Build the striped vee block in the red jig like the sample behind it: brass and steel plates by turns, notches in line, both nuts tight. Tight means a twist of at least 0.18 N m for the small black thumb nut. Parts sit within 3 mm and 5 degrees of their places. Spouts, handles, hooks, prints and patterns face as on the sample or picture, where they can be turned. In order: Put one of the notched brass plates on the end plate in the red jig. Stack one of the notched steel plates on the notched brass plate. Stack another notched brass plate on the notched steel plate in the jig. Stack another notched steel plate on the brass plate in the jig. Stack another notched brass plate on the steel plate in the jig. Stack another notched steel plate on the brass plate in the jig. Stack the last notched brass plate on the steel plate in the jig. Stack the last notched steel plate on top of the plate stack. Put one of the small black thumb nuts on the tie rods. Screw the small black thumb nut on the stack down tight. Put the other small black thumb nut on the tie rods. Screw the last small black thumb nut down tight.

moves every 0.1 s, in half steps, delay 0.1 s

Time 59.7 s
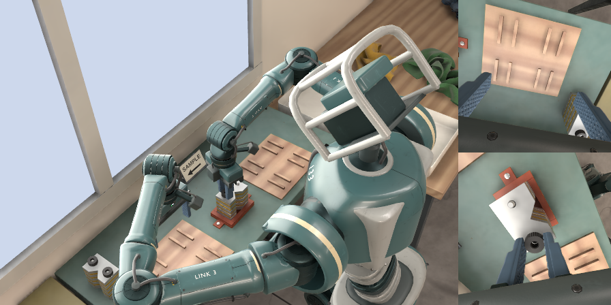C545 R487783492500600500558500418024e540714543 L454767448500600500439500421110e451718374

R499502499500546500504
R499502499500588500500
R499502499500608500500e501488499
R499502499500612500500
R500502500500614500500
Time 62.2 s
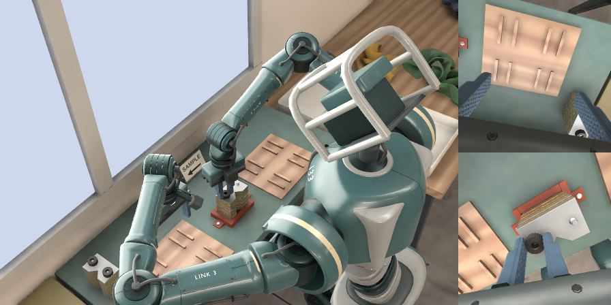C545 R487784492500600500592500540023e539698536 L454767448500600500439500421110e451719374

R503500497499612499500
R503500497499612499500
R503500497500606500500e497472479
R500500497500568500500
hold
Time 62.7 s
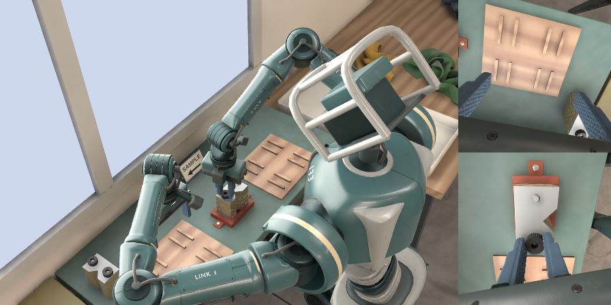C545 R487784492500600500588500452023e539692532 L454767448500600500439500421110e451719374

hold
R500500497500500500500
hold
hold
R500500497499454499510
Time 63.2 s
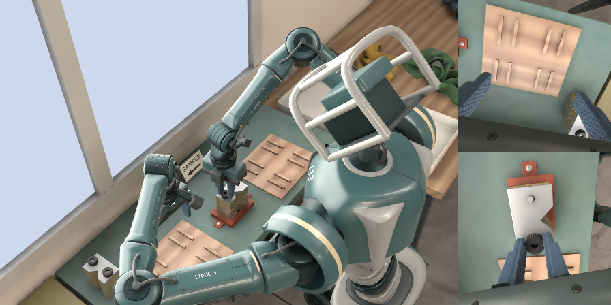C545 R487784492500600500587500450023e538692532 L454767448500600500439500421110e451719374

R500500497499408499500
R499500501500388500500
R499500501500388500500
R501500501500388500500
R500500500500388500500
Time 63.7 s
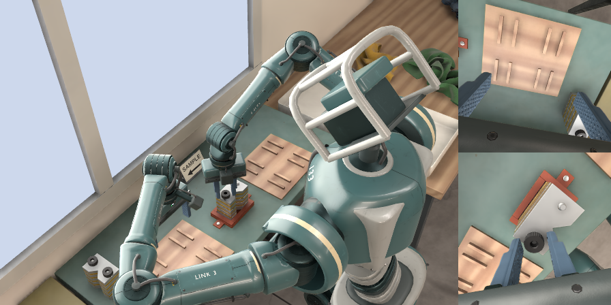C545 R487784491501600500595499532033e539697535 L454767448500600500439500421110e451719374

R500500500499390501500
R500500500500390500500e502512509
R500500500500388500500
R500500500500388500500
R500500500500388500500
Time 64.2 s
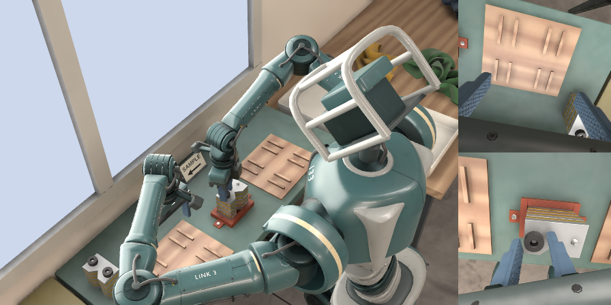C545 R487784491501600500522500598033e539702538 L454767448500600500439500421110e451719374

R500500500500388500500
R500500500500390500500
R500500500500390500500e501510504
R500500500500388500500
R500500500500388500500
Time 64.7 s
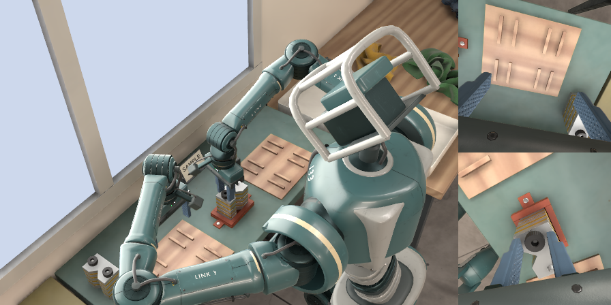C545 R487784491500600500421500562033e539707540 L454767448500600500439500421110e451719374

R500500500500388500500
R500500500500388500500
R500500500500390500500e499510501
R500500500499390499500
R500500500500388500500
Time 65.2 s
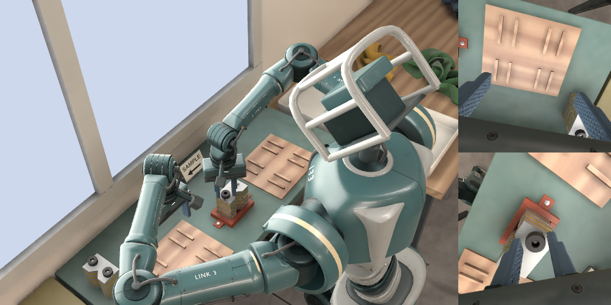C545 R487784491500600500403500475033e540710541 L454767448500600500439500421110e451719374

R500500500500388500500
R500500500500388500500e503502503
R500500500500390500500
R500500500500388500500
R500500500500388500500
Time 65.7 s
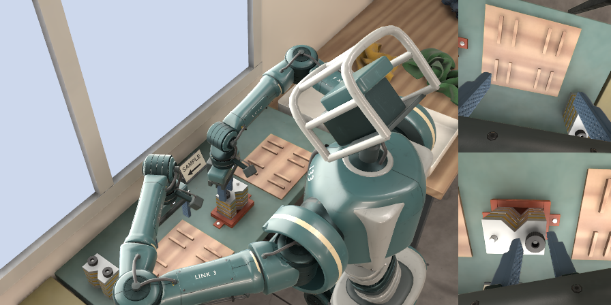C545 R487784491500600500471500404033e540712542 L454767448500600500439500421110e451719374

R500500500500388500500
R500500500500398500485
R500500500500442500500
R500500500500496500500
R500500500500552500500e496492496
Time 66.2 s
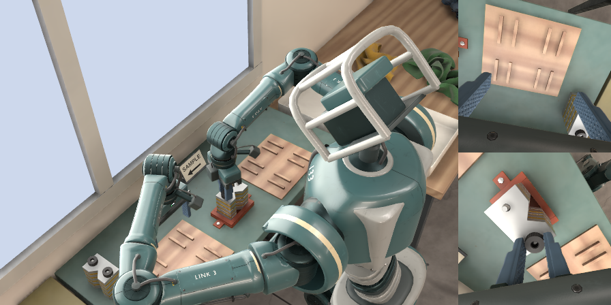C545 R487784491500600500546500411024e540715543 L454767448500600500439500421110e451719374

R500500500500592500500
R500500500500610500500
R500500500500612500500
R501500501500612500500e499488496
R501500501500612500500
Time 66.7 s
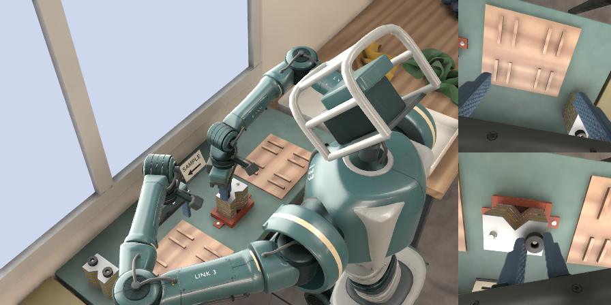C545 R487784491500600500462500407023e540713542 L454767448500600500439500421110e451718374

R501500501501612499500
R501500501500612500500
R501502501500612500500e499486496
R501502501500612500500
R503502503500612500500
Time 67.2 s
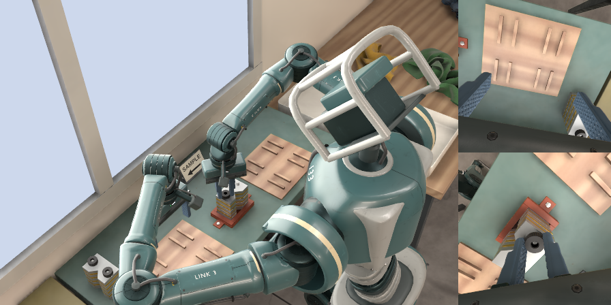C545 R487784491500600500401500485023e539710541 L454767448500600500439500421110e451718374

R503502503499612499500
R503502503499612499500
R503502503501612499500e499482493
R503502503501612499500
R504502502500614497500
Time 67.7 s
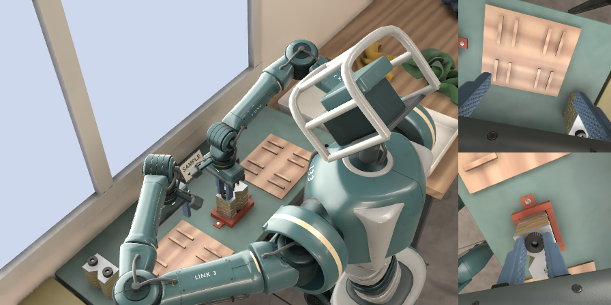C545 R487784491500600500436500577023e539707540 L454767448500600500439500421110e451719374

R504502502500612497500
R504502502500612497500
R504502502499612499500
R504502502500612500500
R503502500501612499500e498476489
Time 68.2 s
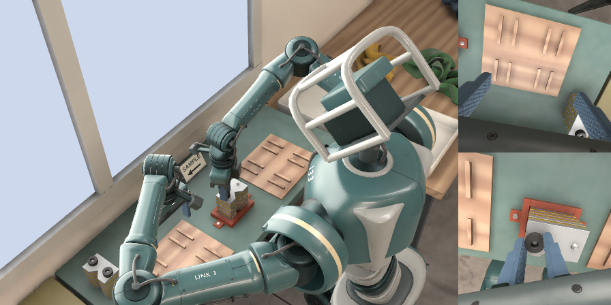C545 R487784491500600500533500594023e539704539 L454767448500600500439500421110e451719374

R503502500499612499500
R503502500499612499500
R503502500499612499500
R503502500501612499500
R503502500501612499500
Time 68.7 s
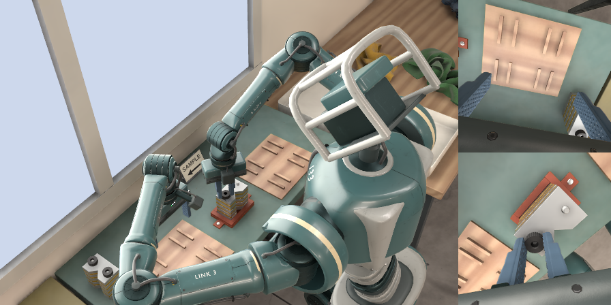C545 R487784492500600500598500520023e539698536 L454767448500600500439500421110e451718374

R501502499499612499500e498472480
R501502499499604499500
R501502499500566500500
R501502499500526500500
hold
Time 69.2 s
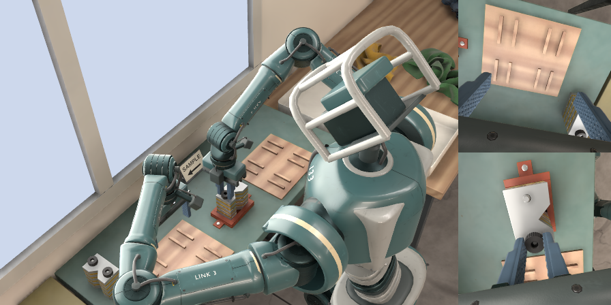C545 R487784492500600500582500443023e539692532 L454767448500600500439500421110e451719374

hold
R500502500500452500510
R501502499500406500500
R500500500500386500500
R499498501500386500500
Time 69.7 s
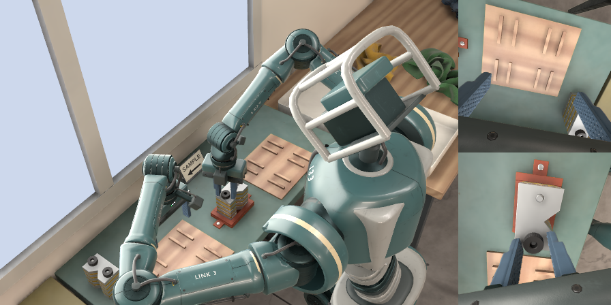C545 R488785491500600500598500481033e539694533 L454767448500600500439500421110e451719374

R499498501500386500500
R500500500500386500500
R500500500500386500500
R500500500500388500500
R500500500500388500500
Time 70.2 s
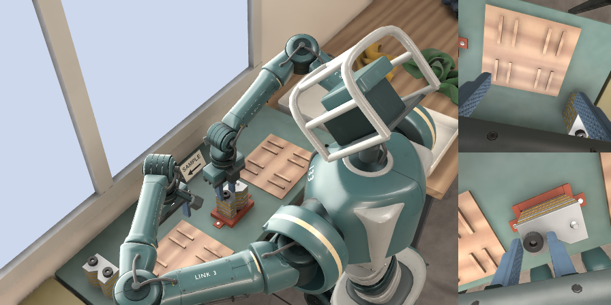C545 R487784491501600500565500576033e539701538 L454767448500600500439500421110e451719374

R500500500500386500500e500514506
R500502500500386500500
R500500500500386500500
R500500500499386501500
R500502500500388500500
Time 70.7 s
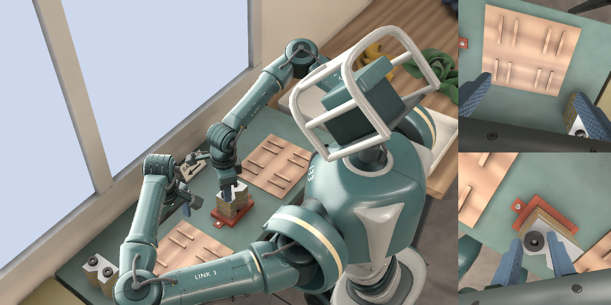C545 R487784491501600500467500594033e539706540 L454767448500600500439500421110e451719374

R500500500500388500500e500510503
R499500499500386500500
R500500500500386500500
R500500500500386500500
R500500500500386500500
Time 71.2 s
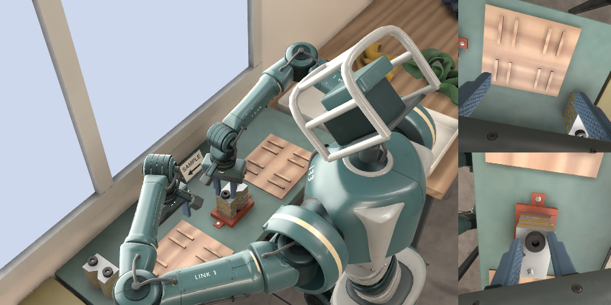C545 R487784491500600500402500519033e539709541 L454767448500600500439500421110e451719374

R500502500500388500500e503504503
R500500500500388500500
R500500500500386500500
R500500500500386500500
R500502500500386500500
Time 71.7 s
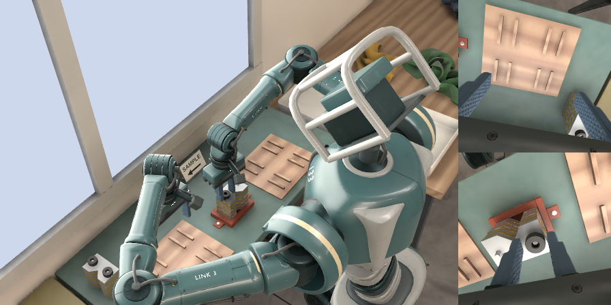C545 R487785491500600500434500425033e540712542 L454767448500600500439500421110e451719374

R500500500500386500500
R500500500500388500500e501500501
R500500500500388500500
R500500500500396500485
R500500500500440500500
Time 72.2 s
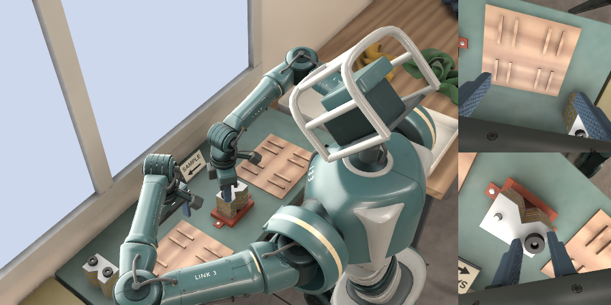C545 R487785491500600500531500405033e540714542 L454767448500600500439500421110e451719374

R500500500500496500500
R500500500500552500500
R500500500500590500500
R500500500500608500500
R500500500501612499500
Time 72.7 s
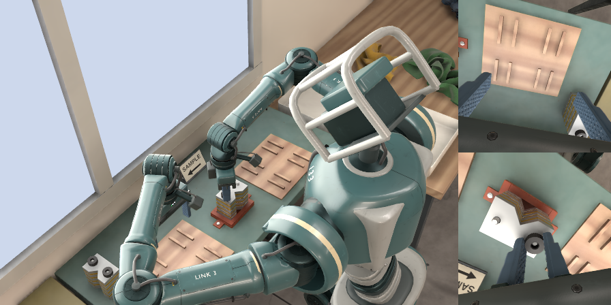C545 R487785491500600500503500400023e540714543 L454767448500600500439500421110e451719374

R499500501501612499500e499484496
R499500501500612500495
R500500503500612500500
R500500503500612500500
R500500503500612500500
